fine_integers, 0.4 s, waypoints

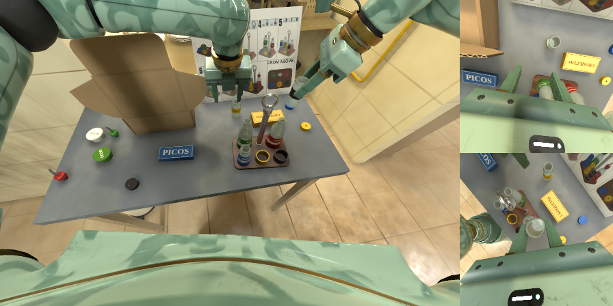R 497 -164 220, 11 40 -91, 97 -24 1, 35. L 532 27 154, 19 2 -98, 11 -99 0, 58. Base. Camera 145 3 470, 51 2 -86, 4 -100 0
49734,-16357,22013,-22436,-17551,-4969,3499,53204,2678,15430,-31093,-1718,-3079,5783,0,0,0

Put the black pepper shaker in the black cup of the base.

41168,-16027,22366,-21581,-18330,-4579,2491,60837,264,12511,-31147,-1730,-3305,5783,2,1,0
